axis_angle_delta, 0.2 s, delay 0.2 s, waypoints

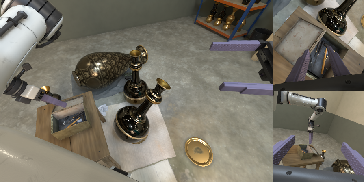R 465 -92 906, -21 97 -7, 96 22 18, 128. L 329 495 610, 33 -27 -91, -3 -96 27, 48. Head 20 50. Camera 142 27 1107, 60 22 -76, 34 -94 0

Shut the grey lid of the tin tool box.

left position: -0.8 5.0 0.0; rotation: -0.62 -0.31 0.72 17.6; gripper: 6.2
